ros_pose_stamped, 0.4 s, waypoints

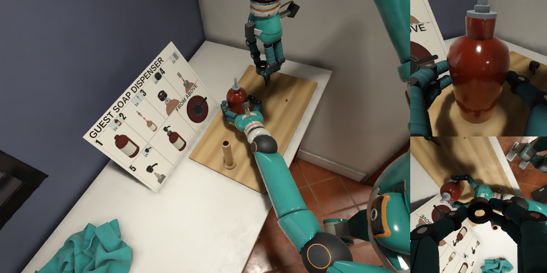R 373 -381 316, 0 0 -100, -51 86 0, 26, tips 0 -22 145, 12 21 146, -12 21 146. L 445 -449 88, 29 -93 -25, -96 -30 -1, 75, tips 0 46 146, 12 -47 147, -12 -46 147. Base. Camera 431 97 765, 16 -51 -84, -98 -3 -17
right_pose: {position: {x: 0.3733, y: -0.3807, z: 0.3160}, orientation: {x: -0.267, y: 0.964, z: 0.000, w: 0.002}}
right_gripper: {position: 0.0262}
right_thumb: {thumb_x: 0.0000, thumb_y: -0.0220, thumb_z: 0.1450}
right_index: {index_x: 0.0115, index_y: 0.0213, index_z: 0.1463}
right_middle: {middle_x: -0.0115, middle_y: 0.0214, middle_z: 0.1462}
left_pose: {position: {x: 0.4452, y: -0.4494, z: 0.0881}, orientation: {x: 0.634, y: -0.471, z: 0.497, w: 0.361}}
left_gripper: {position: 0.0752}
left_thumb: {thumb_x: 0.0000, thumb_y: 0.0460, thumb_z: 0.1459}
left_index: {index_x: 0.0115, index_y: -0.0469, index_z: 0.1468}
left_middle: {middle_x: -0.0115, middle_y: -0.0456, middle_z: 0.1467}
base: {forward: 0.0000, left: 0.0000, turn_left: 0.000}

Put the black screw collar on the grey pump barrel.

right_pose: {position: {x: 0.4371, y: -0.3977, z: 0.2967}, orientation: {x: -0.496, y: 0.868, z: -0.003, w: 0.003}}
right_gripper: {position: 0.0121}
right_thumb: {thumb_x: 0.0000, thumb_y: -0.0070, thumb_z: 0.1400}
right_index: {index_x: 0.0115, index_y: 0.0086, index_z: 0.1425}
right_middle: {middle_x: -0.0115, middle_y: 0.0088, middle_z: 0.1424}
left_pose: {position: {x: 0.4452, y: -0.4494, z: 0.0880}, orientation: {x: 0.634, y: -0.471, z: 0.496, w: 0.361}}
left_gripper: {position: 0.0685}
left_thumb: {thumb_x: 0.0000, thumb_y: 0.0429, thumb_z: 0.1459}
left_index: {index_x: 0.0115, index_y: -0.0394, index_z: 0.1468}
left_middle: {middle_x: -0.0115, middle_y: -0.0446, middle_z: 0.1467}
base: {forward: -0.0002, left: 0.0001, turn_left: 0.000}
